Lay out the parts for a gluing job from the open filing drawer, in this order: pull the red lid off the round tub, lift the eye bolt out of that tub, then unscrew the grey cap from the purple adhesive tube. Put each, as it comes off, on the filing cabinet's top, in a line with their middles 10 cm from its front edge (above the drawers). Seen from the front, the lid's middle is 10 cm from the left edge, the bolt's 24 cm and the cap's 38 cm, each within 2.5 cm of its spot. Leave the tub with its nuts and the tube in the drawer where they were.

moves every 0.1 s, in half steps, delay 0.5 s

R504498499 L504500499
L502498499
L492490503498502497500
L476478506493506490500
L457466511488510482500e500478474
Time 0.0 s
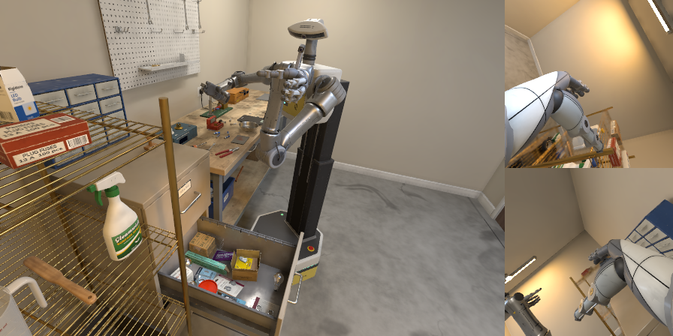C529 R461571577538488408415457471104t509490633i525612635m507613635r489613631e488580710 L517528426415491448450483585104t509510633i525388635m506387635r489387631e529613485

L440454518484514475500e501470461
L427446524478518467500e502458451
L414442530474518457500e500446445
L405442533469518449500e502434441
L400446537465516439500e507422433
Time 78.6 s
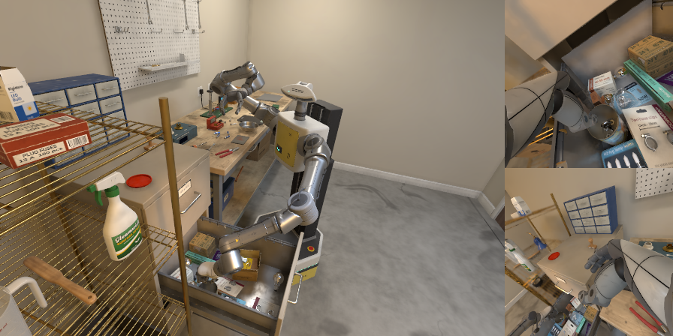C529 R480590551493564424401501510049t513518634i525583636m507584635r489584631e459579652 L467745428497600508596505472007t516466634i517434635m507453580r489456571e560649440

hold
L501506502
L501516502
L499534503
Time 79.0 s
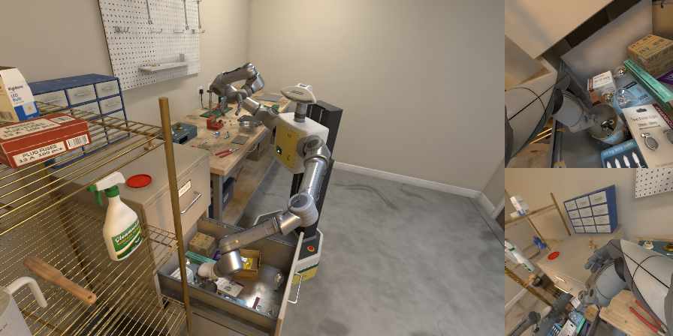C529 R480592551493564424400501510049t513518634i525583636m507584635r489584631e460580652 L467746428497600508596505472007t516466634i517434635m507453580r489456571e560650440

L498548501
L501552502
L501544502
L499534503
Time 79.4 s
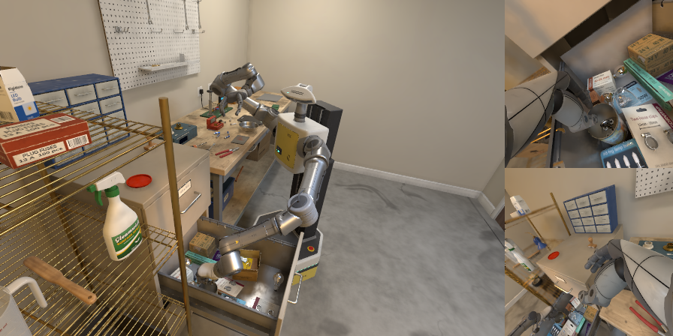C529 R480592551493564424401501510049t513518634i525583636m507584635r489584631e459580652 L467747428497600508596505472007t516466634i517434635m507453580r489456571e560650440

L501530502
L501524502
L501520502
L501514502
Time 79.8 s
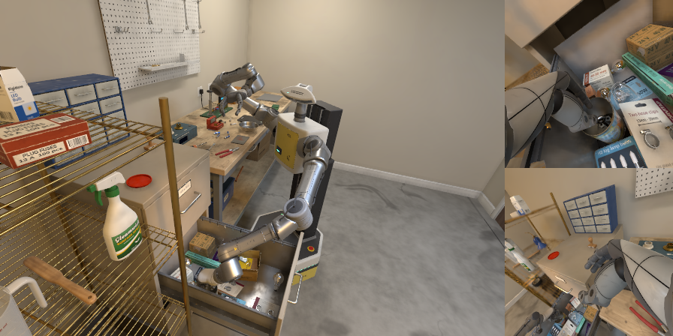C529 R480592551493564424401501510049t513518634i525583636m507584635r489584631e459580652 L467756427497600509596505472007t516466634i517434635m507453580r489456571e558658444

L502508503
L502502503
hold
L501498502
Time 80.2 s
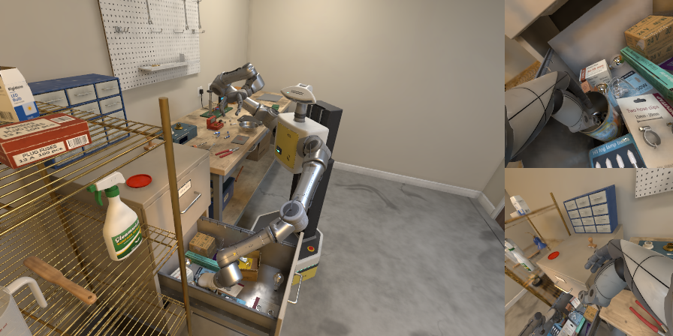C529 R480592551493564424401501510049t513518634i525583636m507584635r489584631e459580652 L466763427497600509596506472007t516466634i517434635m507453580r489456571e555665448

hold
hold
hold
hold
hold
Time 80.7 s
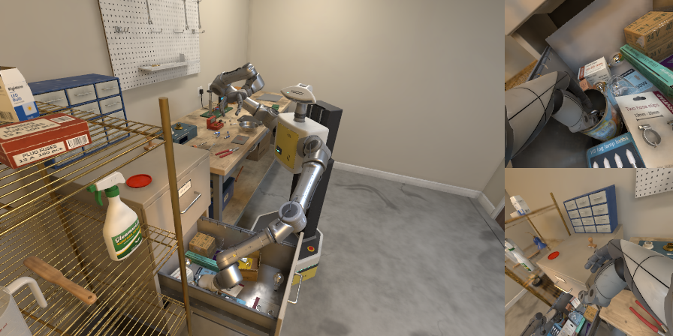C529 R480592551493564424401501510049t513518634i525583636m507584635r489584631e459580652 L467765427497600508596505472007t516466634i517434635m507453580r489456571e554667449

L498496501
L497496502
hold
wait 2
L501502502t500499500
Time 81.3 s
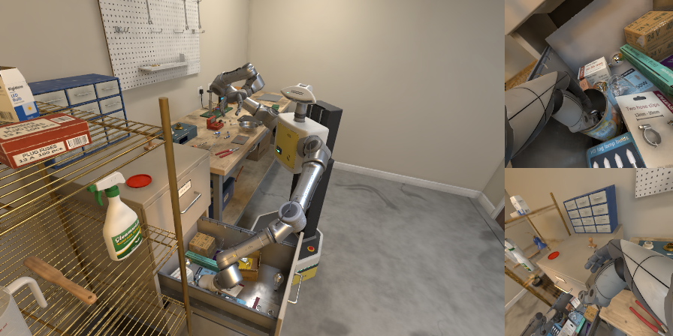C529 R480592551493564424401501510049t513518634i525583636m507584635r489584631e459580652 L466765427497600508596505472007t516466634i517434635m507453580r489456571e554667449

L502506503t500495499i500503499m500500498r500500498
L502510503t500499500i499500500m500501500r500501500
L502510503502502499500t500499500i499500500m500501500r500501500
L501508502t500498500i500501500m500500498r500500499
L504508502t500497499i500502499m500500497r500500497
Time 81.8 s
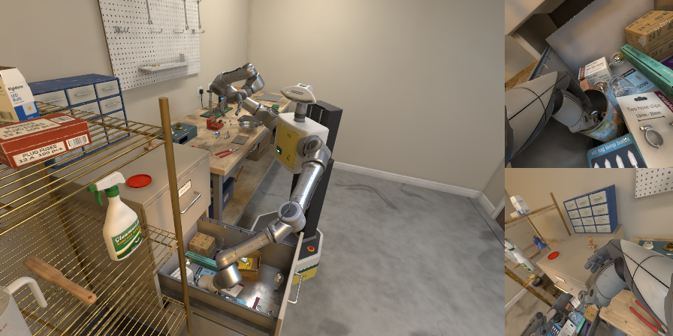C529 R480592551493564424401501510049t513518634i525583636m507584635r489584631e459581652 L466765427497600508596506472007t516466634i517434635m507453580r489456571e554667449

Lt500497499i500502499m500500496
L506510501i500502500m500500497r500499497
L507512503m500500497
L507512503m500500497r500499498
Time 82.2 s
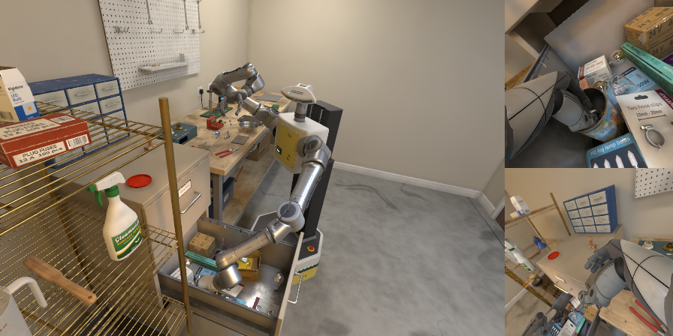C529 R481592551493564424400501510049t513518634i525583636m507584635r489584631e459581652 L466767427496600507596506472004t516464634i517435635m507453580r489457571e553669451

hold
Lt500499500
L509512503
hold
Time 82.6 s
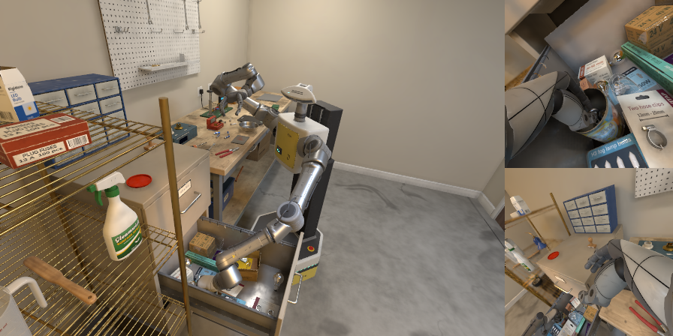C529 R481592552493564424401501510049t513518634i525583636m507584635r489584631e459581652 L465767427495600506596507472000t517461633i517437634m507453577r489456567e552669451

Lt500499500i500501500
L510506505506502501500
L513498508507500507500e514504493
L511498510508500512500t500498500e520508494
L507492510506500513500i500501500
L505498508504500509500
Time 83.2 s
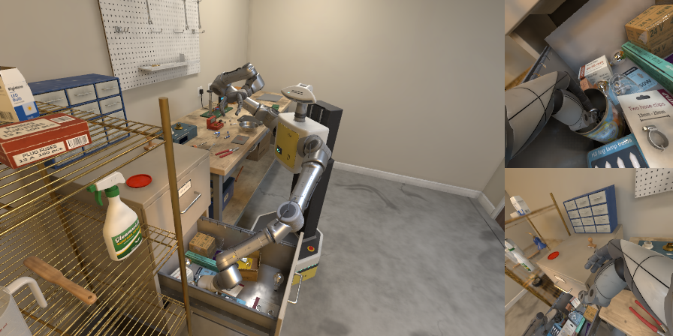C529 R480592552493564424401501510049t513518634i525583636m507584635r489584631e459581652 L465767427494600506596507472000t517460633i517438635m507452575r489456566e552670451

L503500505i500502500
L502504503t500498499
L504506502t500498500i501503499
Lt500498500
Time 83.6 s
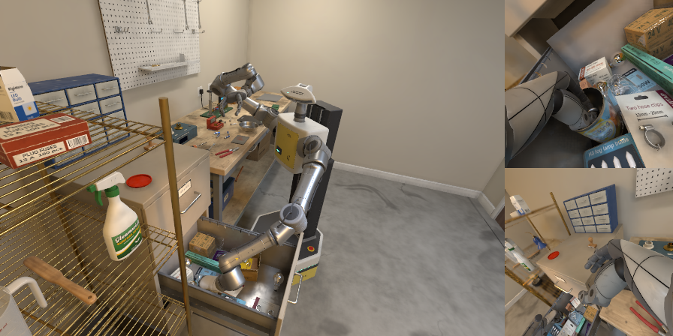C529 R480592551493564424400501510049t513518634i525583636m507584635r489584631e459581652 L466767428489599508595513473000t517460633i517438635m507453574r489456566e556670449

Li500502499
hold
hold
L499496503t500495498i501504499m500500499r500499499
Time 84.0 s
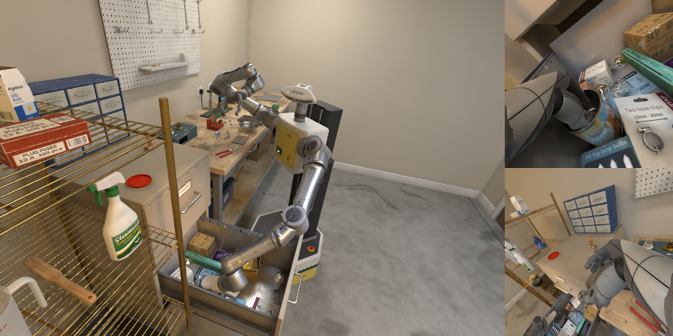C529 R480592551493564424401501510049t513518634i525583636m507584635r489584631e460581652 L466768429485598510595517473000t517459633i517439635m507453574r489456566e558672450

L499492503499500496500t500492497i501507498m500500497r500499497
L498484501500500493500t500492497
L497476499499502491500t500493498i501507498m500500497r500499497
L497472499499502491500t500497499i501503499m500500497r500499498
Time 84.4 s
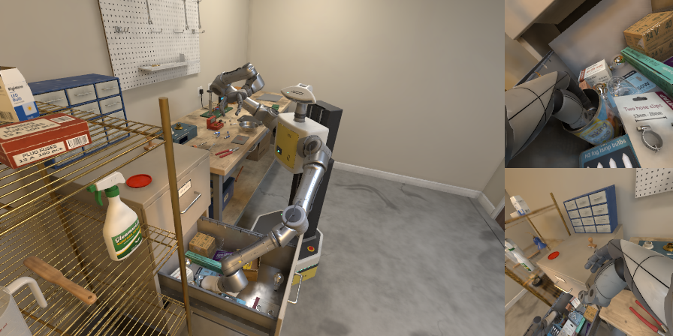C529 R480592551493564424400501510049t513518634i525583636m507584635r489584631e459581652 L466768429485598510595517473000t517458634i518441634m507453574r489456566e558673450

L498468501499500491500t499504501i499496501m500500509r500502509
L498456501t499500500i500501500m500501508r500502508
L501446502499500496500i500501500m500500504r500501504
L501438502m500500497r500499497e509448477
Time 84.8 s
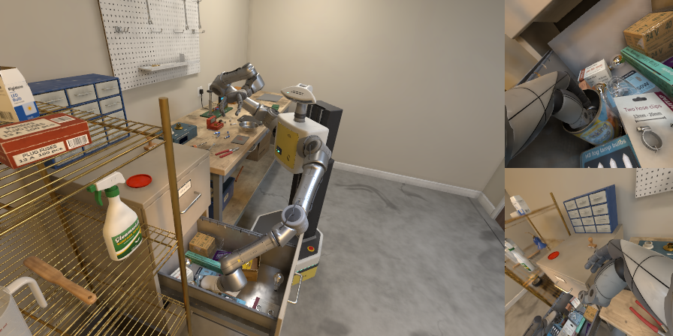C529 R480592551493564424401501510049t513518634i525583636m507584635r489584631e459581652 L466768429487599510595515473000t518455633i518443634m507453572r489455563e557671450

L502434503i500502499e511446476
L501432502t500497499i500503499m500500497r500499497e510448479
L501434502i500502499e512454482
L501434502m500499498r500500498e509456485
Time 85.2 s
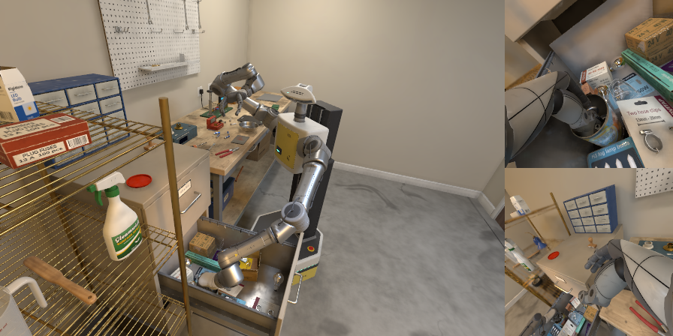C529 R480592551493564424401501510049t513518634i525583636m507584635r489584631e459581652 L466762428493599510596509472000t517457633i518441635m507453577r489456569e557665447

L501436502t500498500r500500499e508456487
L501446502t500498500e506464491
L501462504e502476496
L501480502t500498499
